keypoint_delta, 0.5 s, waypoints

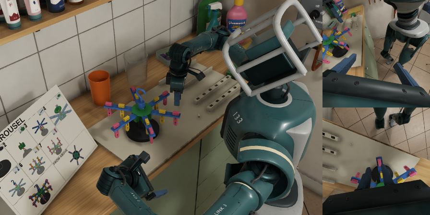R 59 900 1155, -1 100 1, -16 1 -99, 29. L -27 906 781, 53 59 61, 48 38 -79, 110. Base. Camera 1091, 0 63 78, 100 0 0

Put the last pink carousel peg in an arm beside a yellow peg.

R560419524502499501502499501 L500500500 B500500500
